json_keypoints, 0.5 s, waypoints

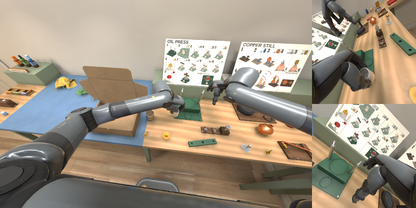R 597 -269 212, 1 -1 -100, 100 0 1, 93, tips 17 -8 123, 29 101 125, 6 101 125, -13 40 67. L 536 -73 114, -1 1 -100, -43 90 1, 36, tips 17 -20 123, 26 -71 125, 6 -73 125, -13 -42 57. Base. Camera 127 9 644, 65 7 -76, 12 -99 0
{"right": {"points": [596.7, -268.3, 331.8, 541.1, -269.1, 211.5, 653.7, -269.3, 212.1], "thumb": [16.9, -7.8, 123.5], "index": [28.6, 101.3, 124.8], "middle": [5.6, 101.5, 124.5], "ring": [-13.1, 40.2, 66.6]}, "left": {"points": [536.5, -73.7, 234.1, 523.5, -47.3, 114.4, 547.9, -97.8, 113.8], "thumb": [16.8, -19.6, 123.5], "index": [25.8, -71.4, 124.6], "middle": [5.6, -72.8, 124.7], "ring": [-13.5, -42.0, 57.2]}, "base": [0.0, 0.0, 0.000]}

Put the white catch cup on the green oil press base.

{"right": {"points": [596.7, -268.4, 331.8, 541.3, -269.1, 211.5, 653.5, -269.3, 212.1], "thumb": [17.0, -7.9, 123.7], "index": [28.6, 100.8, 124.6], "middle": [5.6, 102.0, 124.6], "ring": [-13.0, 40.2, 66.5]}, "left": {"points": [573.7, -168.3, 199.0, 569.2, -148.7, 79.0, 578.4, -188.8, 79.1], "thumb": [18.0, -34.9, 121.1], "index": [24.8, -64.5, 123.3], "middle": [5.6, -64.8, 122.9], "ring": [-13.2, -41.2, 57.8]}}
